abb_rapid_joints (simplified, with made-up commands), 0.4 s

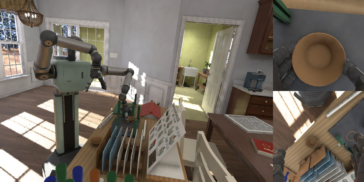R joints 139 5 -104 103 -68 45 101, 408 52 386, 0 0 -100, 0 100 0, 126, tips 0 -75 145, 23 74 147, 0 74 147, -23 74 147. L joints 93 71 -122 122 -63 -35 -92, 429 408 38, 26 22 -94, 65 -76 1, 75, tips 0 49 145, 23 -45 147, 0 -44 147, -23 -34 146. Torso joints 675. Base. Camera 1441 -510 709, -69 67 -27, 68 73 9
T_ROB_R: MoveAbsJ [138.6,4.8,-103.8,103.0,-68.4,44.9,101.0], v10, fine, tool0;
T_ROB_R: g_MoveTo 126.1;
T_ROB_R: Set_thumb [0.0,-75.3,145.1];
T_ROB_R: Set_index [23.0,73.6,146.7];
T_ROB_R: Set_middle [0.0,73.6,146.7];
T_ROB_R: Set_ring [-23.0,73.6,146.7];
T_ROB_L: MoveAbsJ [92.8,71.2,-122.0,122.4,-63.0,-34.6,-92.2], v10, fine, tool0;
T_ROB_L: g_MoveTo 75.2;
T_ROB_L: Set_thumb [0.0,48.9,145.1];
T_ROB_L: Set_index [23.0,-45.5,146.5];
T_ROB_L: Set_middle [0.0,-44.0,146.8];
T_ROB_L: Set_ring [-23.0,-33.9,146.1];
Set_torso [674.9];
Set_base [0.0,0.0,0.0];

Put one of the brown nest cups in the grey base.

T_ROB_R: MoveAbsJ [138.5,4.7,-103.8,102.9,-68.4,44.9,101.0], v10, fine, tool0;
T_ROB_L: MoveAbsJ [92.8,71.3,-121.9,122.4,-62.9,-34.5,-92.3], v10, fine, tool0;
T_ROB_L: g_MoveTo 65.3;
T_ROB_L: Set_thumb [0.0,46.4,145.1];
T_ROB_L: Set_index [23.0,-42.5,147.0];
T_ROB_L: Set_middle [0.0,-41.5,147.3];
T_ROB_L: Set_ring [-23.0,-33.9,146.2];
Set_base [0.0,-0.2,0.0];
